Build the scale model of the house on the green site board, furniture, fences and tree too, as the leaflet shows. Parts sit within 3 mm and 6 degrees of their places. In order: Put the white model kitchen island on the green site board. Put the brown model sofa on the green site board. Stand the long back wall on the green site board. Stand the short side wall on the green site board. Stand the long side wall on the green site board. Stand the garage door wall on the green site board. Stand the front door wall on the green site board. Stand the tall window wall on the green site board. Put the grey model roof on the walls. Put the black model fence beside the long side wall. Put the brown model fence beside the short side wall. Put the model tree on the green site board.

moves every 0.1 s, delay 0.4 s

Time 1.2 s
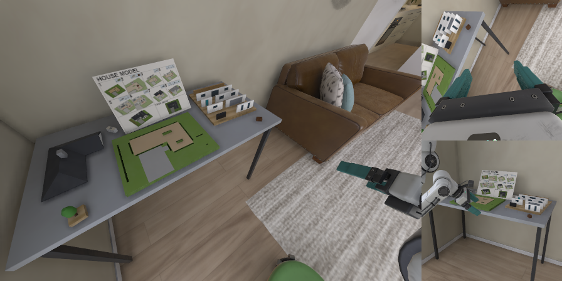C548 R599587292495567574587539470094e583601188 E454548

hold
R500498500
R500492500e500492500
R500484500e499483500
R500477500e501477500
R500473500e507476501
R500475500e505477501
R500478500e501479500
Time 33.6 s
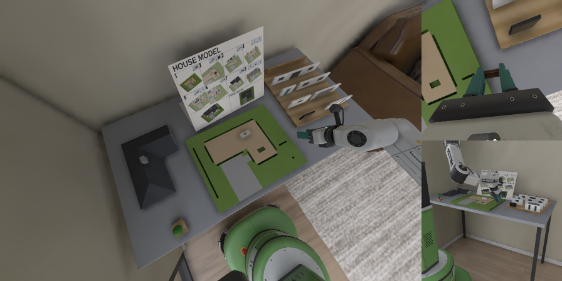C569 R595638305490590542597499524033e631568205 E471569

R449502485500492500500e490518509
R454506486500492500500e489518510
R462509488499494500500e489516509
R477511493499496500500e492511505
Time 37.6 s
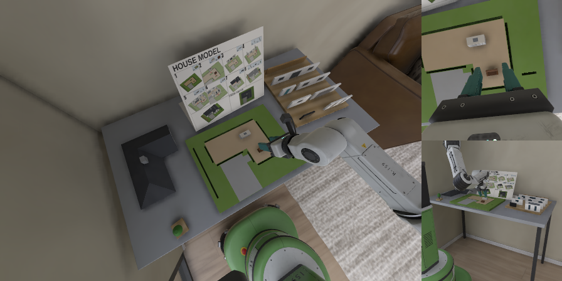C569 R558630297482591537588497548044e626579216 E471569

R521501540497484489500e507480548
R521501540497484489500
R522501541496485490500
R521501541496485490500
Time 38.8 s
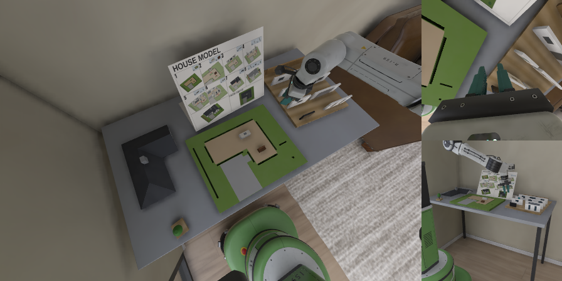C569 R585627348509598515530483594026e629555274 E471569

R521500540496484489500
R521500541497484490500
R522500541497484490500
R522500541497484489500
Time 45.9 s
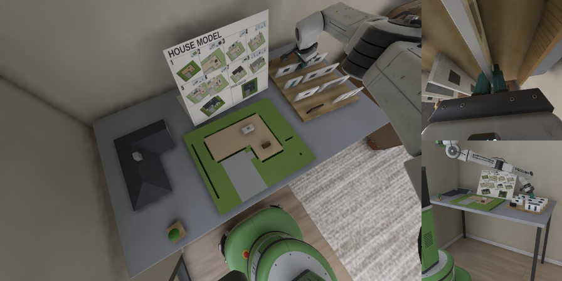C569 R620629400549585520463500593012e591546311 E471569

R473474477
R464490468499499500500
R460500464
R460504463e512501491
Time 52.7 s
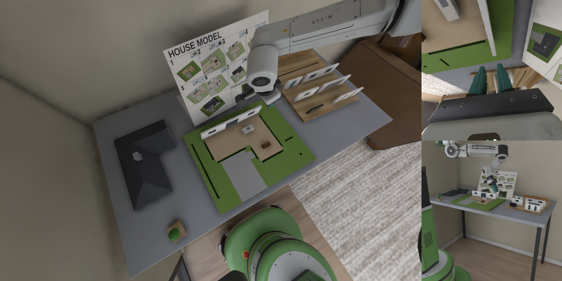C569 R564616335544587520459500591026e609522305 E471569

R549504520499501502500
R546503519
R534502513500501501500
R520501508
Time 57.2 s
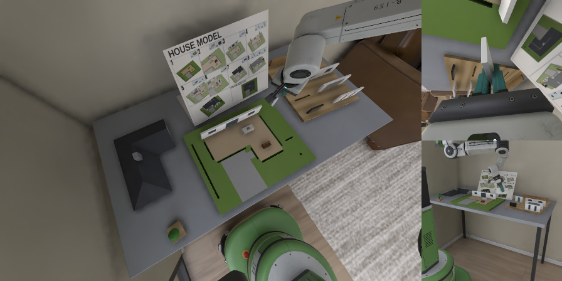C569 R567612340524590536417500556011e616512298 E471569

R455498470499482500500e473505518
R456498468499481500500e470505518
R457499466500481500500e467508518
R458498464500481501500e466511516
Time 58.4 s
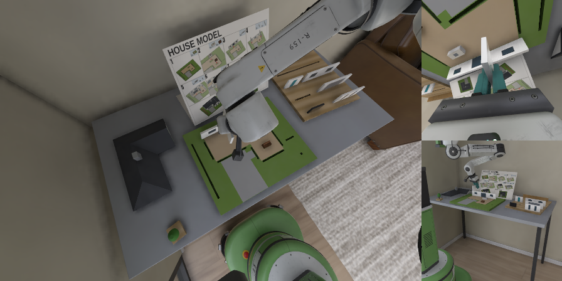C569 R509609301489590542403500474011e573520321 E471569

R495533499e496524498
R499525502
R500517502
R500508501
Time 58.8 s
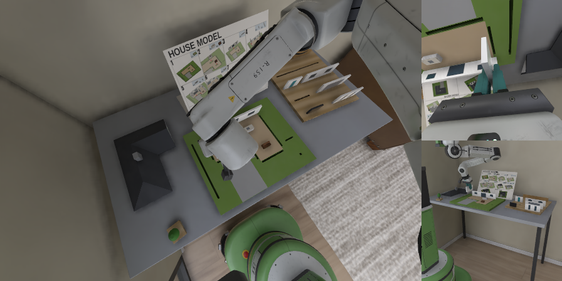C569 R497617290481590539410500456011e560531322 E471569

hold
hold
hold
hold
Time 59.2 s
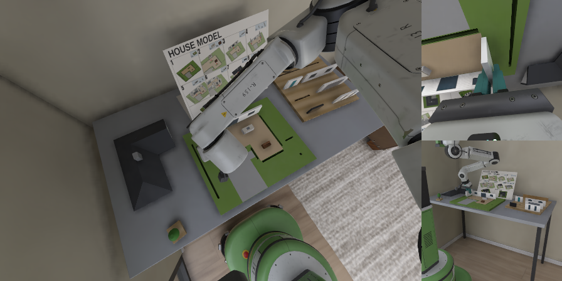C569 R496627291481590538410500456011e559537321 E471569

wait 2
R500500501501500500500
R500501501
R500502500501500500500
R500504500
R500505500
R500506500
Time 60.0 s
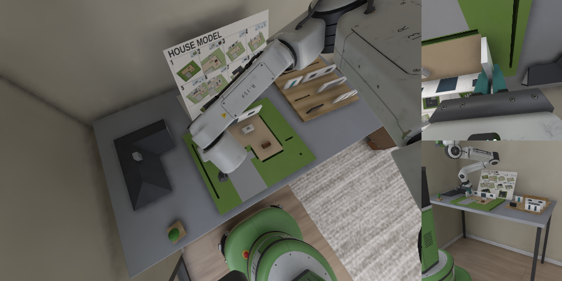C569 R496628291481590539410500456011e559537321 E471569

R500505500
R500504500
hold
R500502500
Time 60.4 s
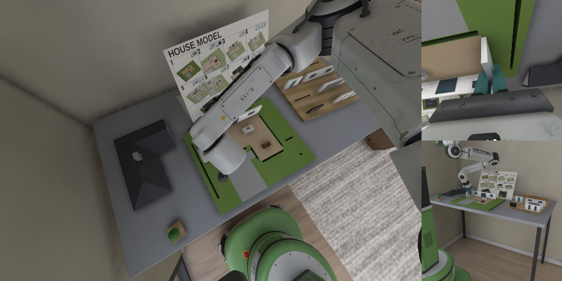C569 R496629291481590540410500456011e559538321 E471569

hold
hold
R500501500500500500510
hold
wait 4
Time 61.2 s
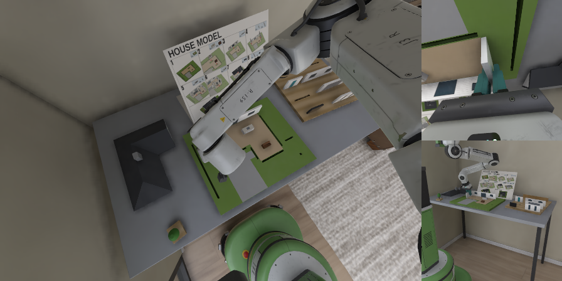C569 R496630292481590540410500456011e559539321 E471569

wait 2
R500491500
R500481500
R500468500
R502459501500500500505
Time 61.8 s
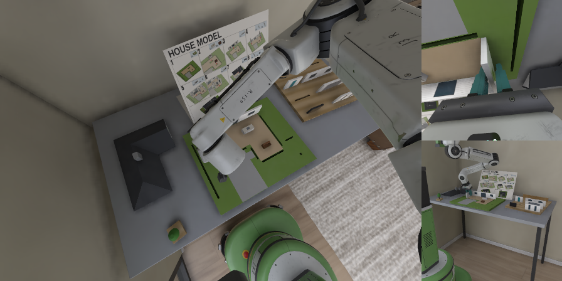C569 R496631292481590540410500456021e559539321 E471569

R508456508500503500500e517467502
R516460517500506500500
R526475528500510500500
R534490535500514500500
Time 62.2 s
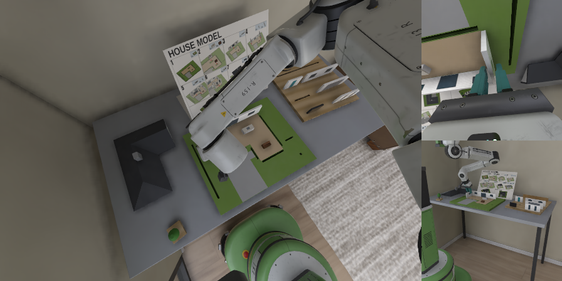C569 R496621292481590539410500456021e560529322 E471569

R539500540501516500500
R540503541501516500500
R539504541500515500500e545493484
R540504540500515500500e541493483
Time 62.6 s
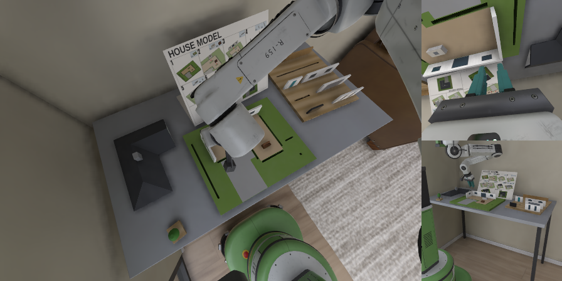C569 R504607300485590541406500466026e575517320 E471569

R540504540500516500500
R539504540500516500500
R540504539500516500500
R541504538500516500500
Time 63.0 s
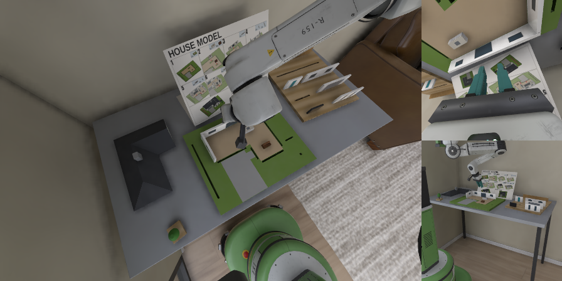C569 R522608317495590544401500489026e594513313 E471569

R542504537500516500500
R543504535500516500500
R545504534500516500500e519503487
R546504532500516500500
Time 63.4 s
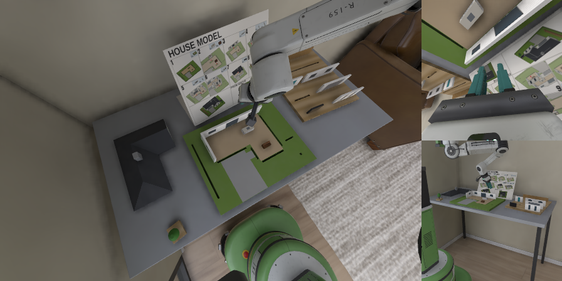C569 R539610334506590543401500513026e605510307 E471569

R546504530500516500500
R547504529500516500500
R549504527501516500500
R550504525501516500500
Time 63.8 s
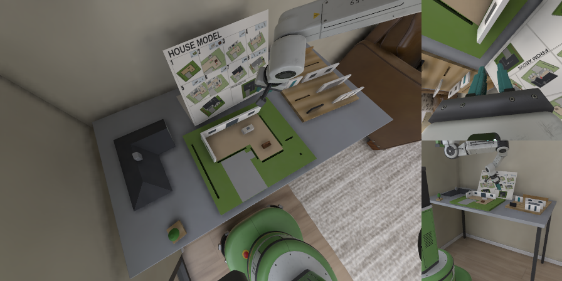C569 R559612349516590540407500536026e613511301 E471569

R550504524500517500500
R550504524500517500500e507514495
R550505523500516500500
R551504522500516500500
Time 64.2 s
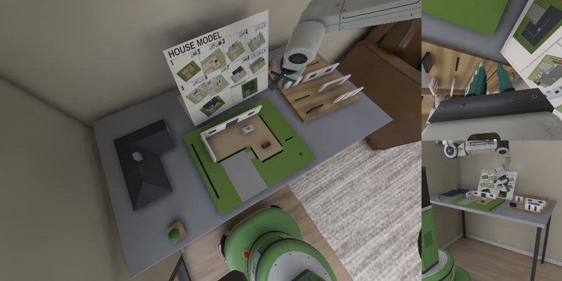C569 R579614360525590536418500557026e618513297 E471569

R551504522500516500500
R550504522500516500500
R548504521501516499500
R545503519501515499500
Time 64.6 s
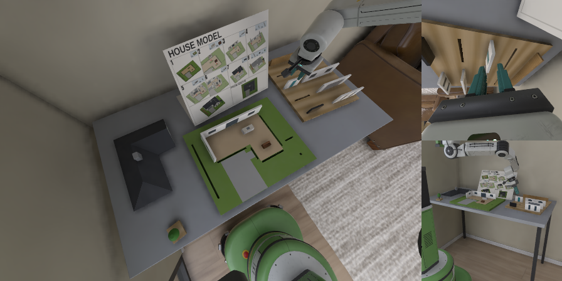C569 R601616370533590528435500576026e620519296 E471569

R533503514500511500500
R520501509500506500500
R508500504501503499500
R502500501
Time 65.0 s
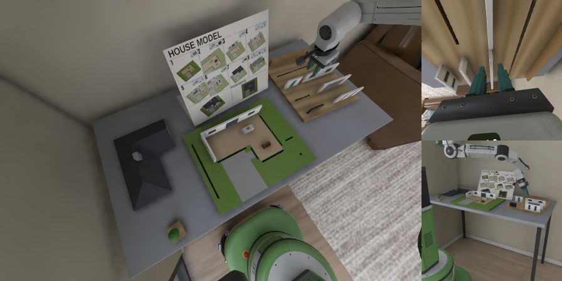C569 R623618379539590519455500589026e617526298 E471569

R500500500500500500500
hold
hold
hold
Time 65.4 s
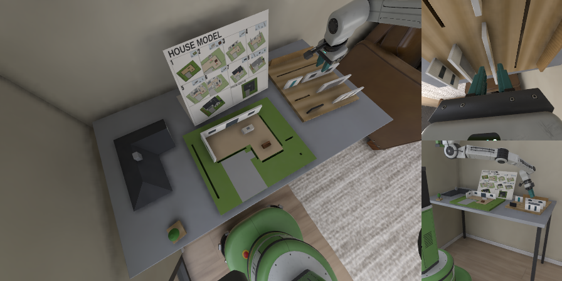C569 R630619382540590516463500593026e615529299 E471569

hold
R507509503
R514519506
R516524507
R515522507
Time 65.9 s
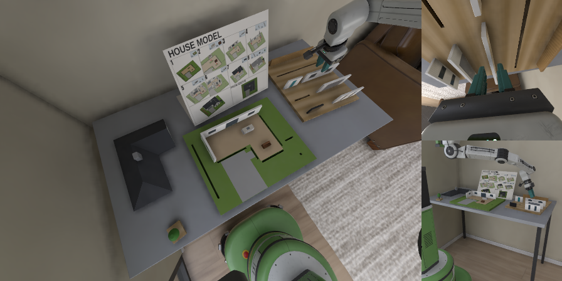C569 R631619382540590516463500593026e615529299 E471569

R512518506
R509513504
R505506502
hold
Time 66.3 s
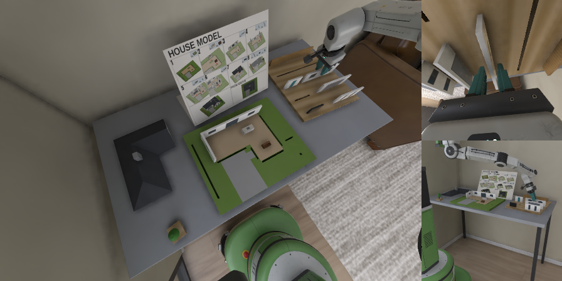C569 R637628385540590516463500593026e611538302 E471569

hold
R500499500500500500474
hold
hold
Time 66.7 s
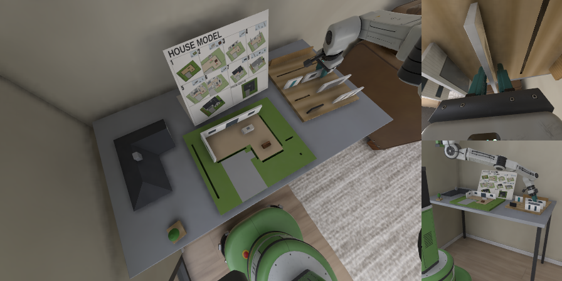C569 R639631386540590516463500593026e608542303 E471569

hold
hold
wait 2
R500500499
hold
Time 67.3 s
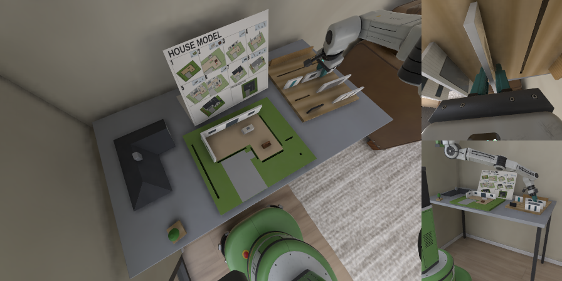C569 R639631386540590516463500593012e608542303 E471569

hold
hold
R500491500
R499481499500499500500
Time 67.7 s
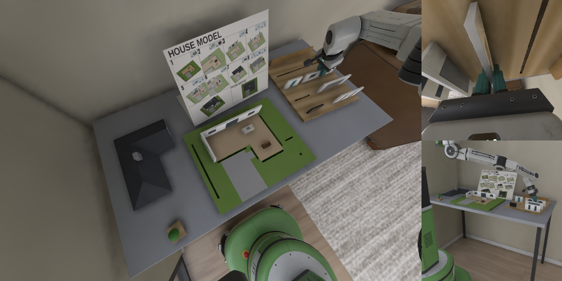C569 R639631386540590516463500593011e608542303 E471569

R496467496500497500500
R491460490500494500500
R482466482500488500500
R475479474500483500500
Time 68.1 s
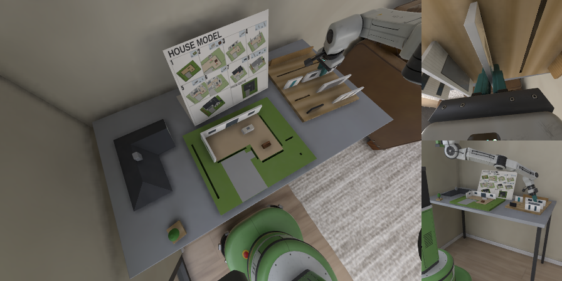C569 R639627386540590516462500593011e610539302 E471569

R471491470500481500500
R470497469499481500500
R469500469499481501500e518487478
R469500469500480501500
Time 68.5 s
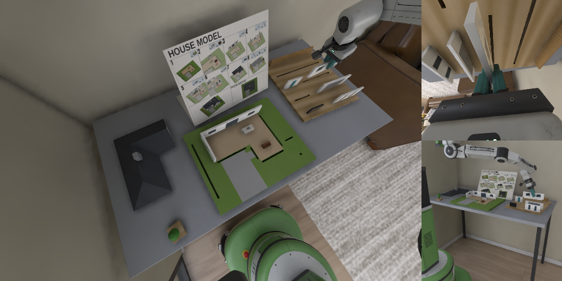C569 R632614379537590523448500585011e622524293 E471569

R470499469500480500500
R469500470499480500500
R469500470499481500500
R470500469500481500500
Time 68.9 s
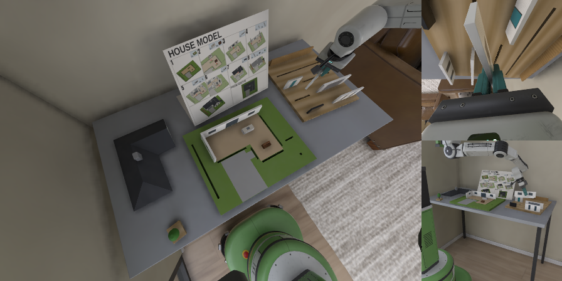C569 R619614366529590533426500567011e630516283 E471569

R469499469500481501500
R469499469499481501500
R469499469500480500500
R470500469500480500500e505496490
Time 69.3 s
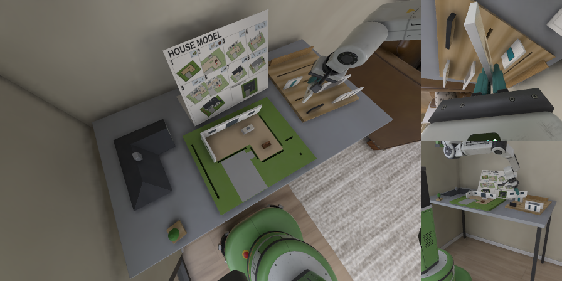C569 R605614353519590540409500542011e634511277 E471569

R470500468500481500500
R469500468500481500500
R469500468499481500500
R470499468499481500500
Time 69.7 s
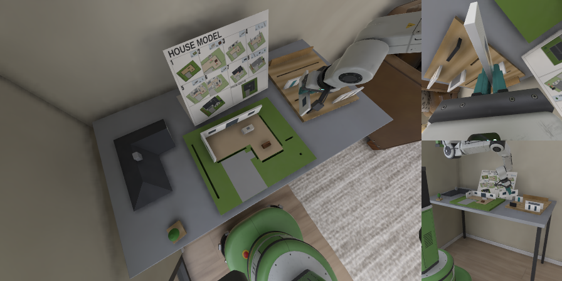C569 R592614340506590543401500514011e636508272 E471569

R469499468500480500500
R469500468500480500500
R470505470500481500500
R473512473500483501500
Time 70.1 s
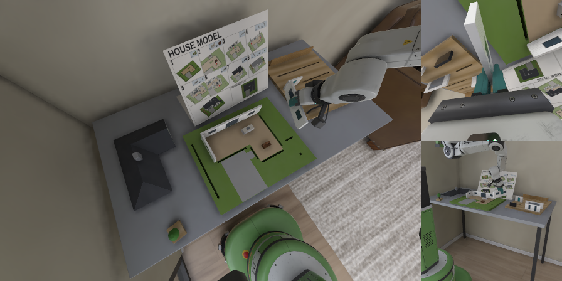C569 R579614326494590543401500486011e636506271 E471569

R481522484499489501500e500527506
R491530496e500534506
R497527502e499529505
R499518501e499518504
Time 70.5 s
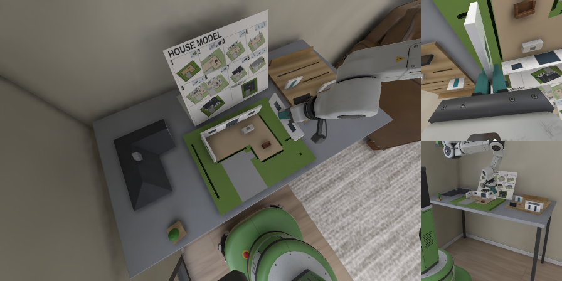C569 R566616314482590540409500459011e636508273 E471569

R500508501
hold
hold
hold
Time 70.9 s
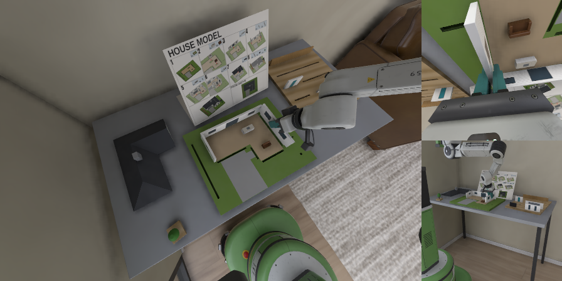C569 R563626313480590538410499456011e636520275 E471569

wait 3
R501500500501500499500
R501501501
R500503501e502506498
R500504500e503510494
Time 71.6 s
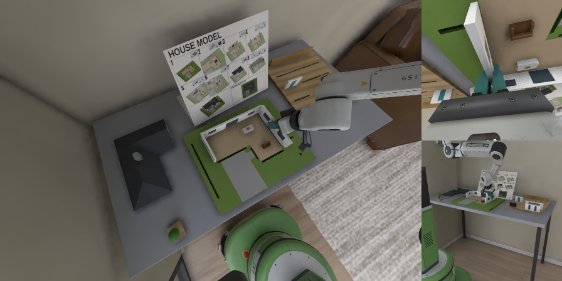C569 R563628313481590538410500456011e636521275 E471569

R500505500e505512492
R500505500e504511493
R500506501e502510496
R500504500
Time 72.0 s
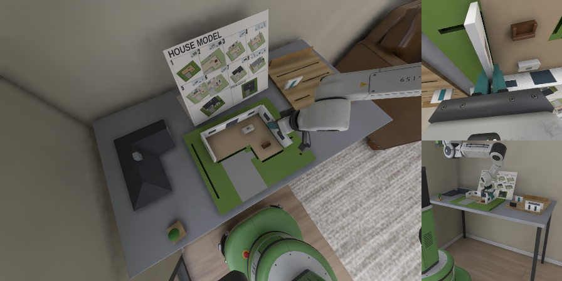C569 R563629314481590539410501456011e636523274 E471569

hold
hold
R500501500500499500510
hold
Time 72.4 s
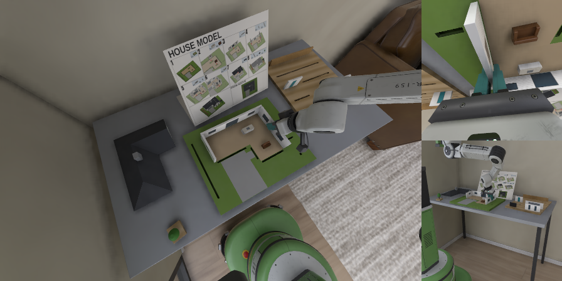C569 R563630314481590539410501456011e637527272 E471569

hold
R501500500500500500500
hold
R500500500
hold
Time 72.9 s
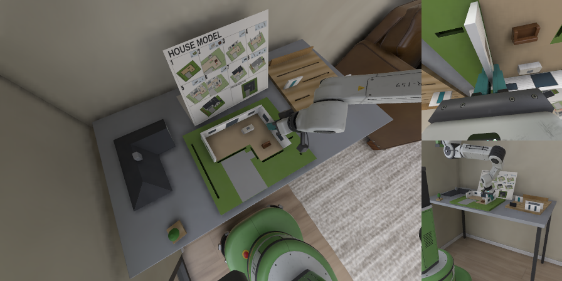C569 R563630314481590539411500455011e637526272 E471569

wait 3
R500495500
R500489500
R500482500
R500476500
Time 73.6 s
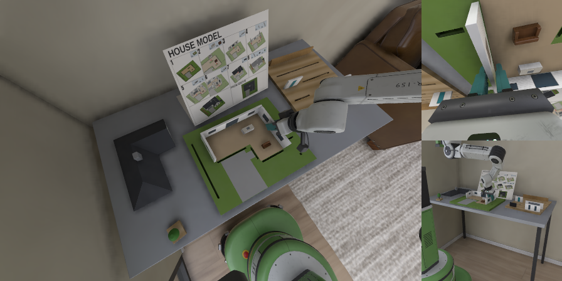C569 R563631314481590539411500455021e637526272 E471569

R500471500
R500471500
R500482499
hold
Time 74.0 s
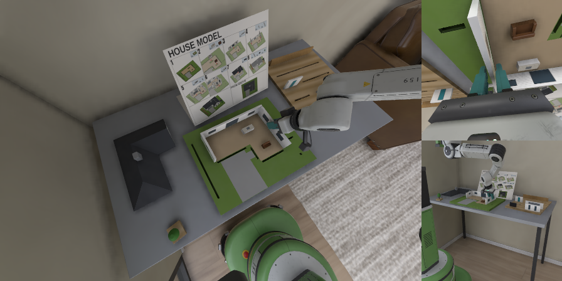C569 R563625314481590539410500455021e637520272 E471569

hold
hold
B496501500
B484506500
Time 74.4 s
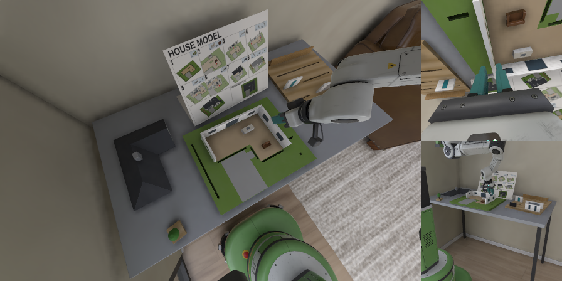C569 R563616314481590539410500455021e637511272 E471569

R500499499 B471510500
B465512500
B469511500
B482506500
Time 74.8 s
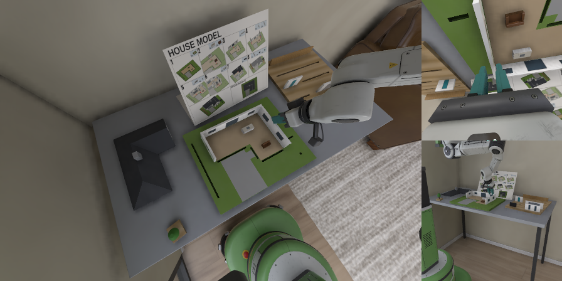C569 R563616313481590539411500455021e637511271 E471569

hold
hold
hold
hold
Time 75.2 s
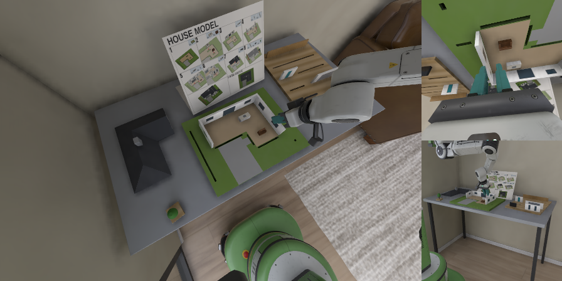C569 R563615314481590539410500455021e637512272 E471569

hold
R502500502500501500505
R513500512500508500500
R525501524500516500500
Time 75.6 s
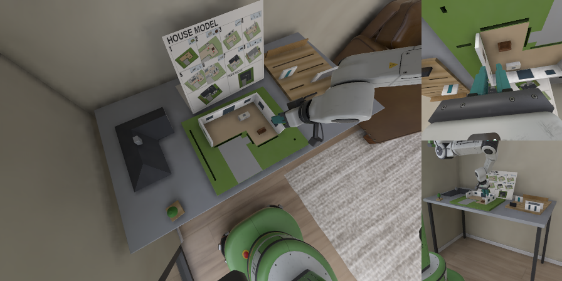C569 R563616314481590539410500455021e637511272 E471569

R530501529500519500500
R531501530500519500500
R531501529500520500500
R531501529500520500500
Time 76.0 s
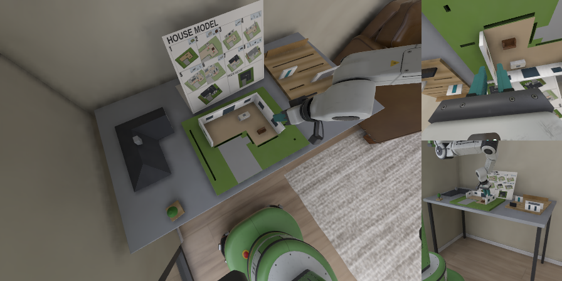C569 R569616319486590541406500466026e638512270 E471569

R531501529500519500500e502508498
R531501529500519500500e501509500
R531501528500520500500
R530501528501520500500
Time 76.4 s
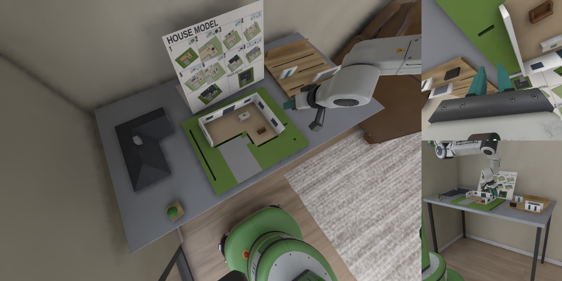C569 R582617331498590543400500495026e638513270 E471569

R531501528501519499500
R531501528500519499500
R530501528500519500500
R531501528500520500500
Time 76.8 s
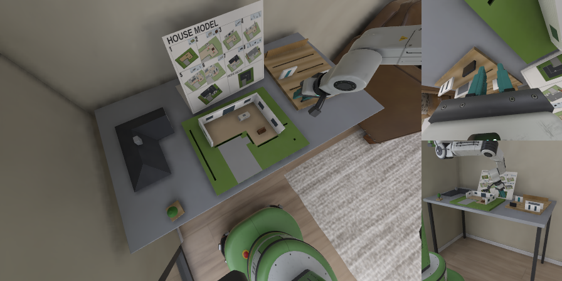C569 R596617343510590542403500524026e638516271 E471569

R530501528500520500500
R530501527500519500500
R530501527500519500500
R531500527500519499500e489514515
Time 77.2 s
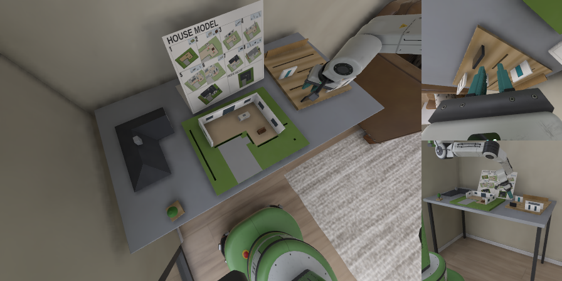C569 R609618355522590537414500551026e635519276 E471569

R530501527501519499500e486514518
R530501527501519500500e483513521
R529501527500519500500e480515522
R527500525500518500500
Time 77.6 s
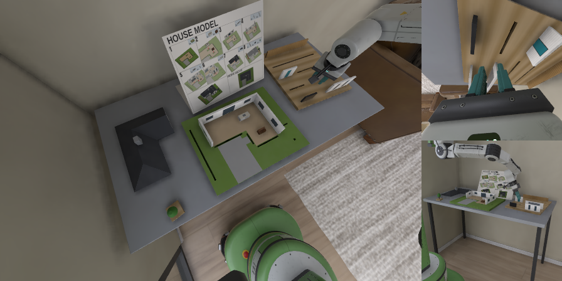C569 R623618367532590529432500573026e631525283 E471569

R521500519500514499500
R515500512501509499500
R507500506
R502500502500501500500
